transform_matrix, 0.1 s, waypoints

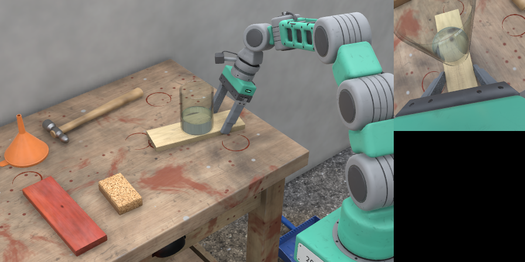R 18 -562 21, 42 -12 -90, -27 -96 0, 79. Camera 966 560 1085, -49 -63 -60, -79 62 -1
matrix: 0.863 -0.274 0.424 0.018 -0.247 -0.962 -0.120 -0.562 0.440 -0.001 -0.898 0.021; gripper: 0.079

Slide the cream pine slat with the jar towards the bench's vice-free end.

matrix: 0.864 -0.270 0.425 0.018 -0.242 -0.963 -0.120 -0.562 0.441 0.001 -0.897 0.022; gripper: 0.110
